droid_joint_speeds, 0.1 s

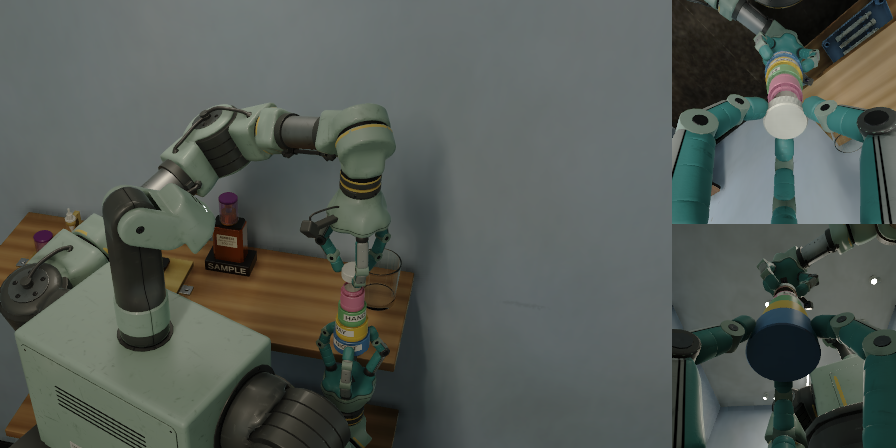R joints 11 7 -34 83 -25 113 -106, 373 -102 158, 1 0 100, -80 59 0, 52, tips 0 -34 146, 29 16 146, -30 17 146. L joints 108 -5 -68 88 -128 142 143, 373 -102 307, 0 0 -100, -16 99 0, 32, tips 0 26 146, 20 -12 146, -20 -11 146. Torso joints 401. Base. Camera -537 -597 1165, 69 40 -60, 53 -85 3

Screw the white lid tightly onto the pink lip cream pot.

[0.00, 0.00, 0.00, 0.00, 0.00, 0.00, 0.00, 0.74, 0.000, 0.000, 0.000, 0.000, 0.000, 0.000, 0.000, 0.000, 0.000, -0.16, 0.02, -0.02, 0.15, -0.07, -0.07, 0.12, 0.87, 0.000, 0.000, 0.000, 0.000, 0.000, 0.000, 0.000, 0.000, 0.000, 0.000, 0.000, 0.000, 0.00]
